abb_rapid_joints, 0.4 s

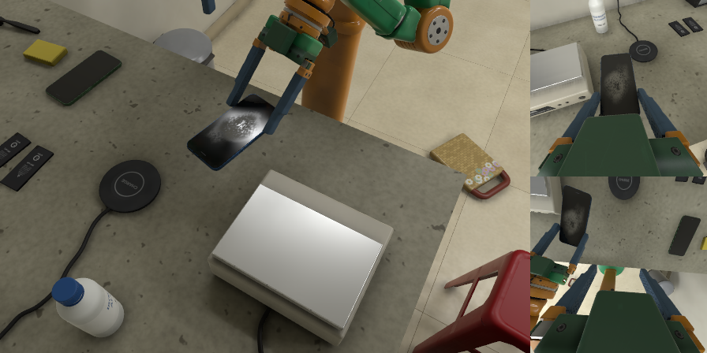R joints 109 19 -85 82 -74 103 -114, 375 -63 225, 0 0 -100, 0 -100 0, 80. L joints 21 20 -35 131 9 -94 30, 424 78 99, 69 -17 -70, -24 -97 -1, 70. Torso joints 873. Camera 770 319 572, -45 -29 -84, -51 86 -2
T_ROB_R: MoveAbsJ [108.8,19.0,-84.9,82.1,-73.6,103.1,-114.2], vmax, fine, tool0;
T_ROB_R: g_MoveTo 80.0;
T_ROB_L: MoveAbsJ [20.5,19.8,-34.7,130.9,8.6,-93.8,30.3], vmax, fine, tool0;
T_ROB_L: g_MoveTo 70.2;
Set_torso [872.9];

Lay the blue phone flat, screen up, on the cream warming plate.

T_ROB_R: MoveAbsJ [108.8,19.0,-84.9,82.3,-73.6,103.1,-114.1], vmax, fine, tool0;
T_ROB_L: MoveAbsJ [29.4,13.3,-33.9,124.9,0.4,-104.6,36.8], vmax, fine, tool0;
T_ROB_L: g_MoveTo 60.3;
